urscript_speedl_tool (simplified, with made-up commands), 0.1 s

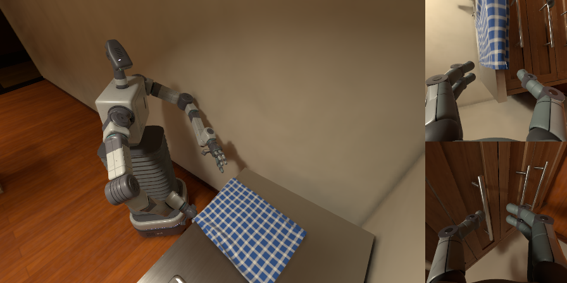R -101 1080 569, 72 60 -35, -47 79 40, 36, tips 0 -27 146, 12 26 147, -12 26 146. L 11 812 767, 35 31 -89, -11 95 28, 74, tips 0 46 145, 12 -45 147, -12 -45 147. Camera 1747, -4 63 77, 100 6 0

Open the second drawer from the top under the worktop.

right: speedl(in_tool([0.022, -0.055, 0.103, 0.00, 0.00, 0.00]), a=5)
right: rq_move(182)
right: set_thumb([0.000, 0.000, 0.000])
right: set_index([0.000, 0.000, 0.000])
right: set_middle([0.000, 0.000, 0.000])
left: speedl(in_tool([0.000, 0.000, 0.000, 0.00, 0.00, 0.00]), a=5)
left: rq_move(104)
left: set_thumb([0.000, 0.000, 0.000])
left: set_index([0.000, 0.000, 0.000])
left: set_middle([0.000, 0.000, 0.000])
